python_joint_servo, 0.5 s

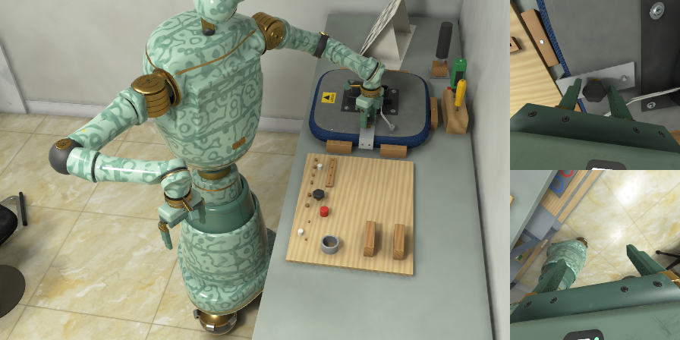R joints 94 87 -91 123 121 -105 69, 358 -407 202, -1 0 -100, 0 -100 0, 110. L joints 4 58 1 113 102 -123 -114, 364 436 90, 0 0 -100, -7 100 0, 48. Torso joints 333. Base. Camera 1296 -1010 1367, -55 51 -66, 72 69 -6
right.servo_j([1.635, 1.520, -1.585, 2.144, 2.111, -1.834, 1.200])
right.gripper.move(0.110)
left.servo_j([0.066, 1.018, 0.011, 1.973, 1.779, -2.147, -1.986])
left.gripper.move(0.048)
torso.move(0.333)
base.move(0.000, 0.000, 0.000)

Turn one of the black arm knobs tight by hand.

right.servo_j([1.637, 1.520, -1.584, 2.144, 2.113, -1.836, 1.201])
left.servo_j([0.070, 1.105, -0.054, 1.976, 1.769, -2.027, -0.871])
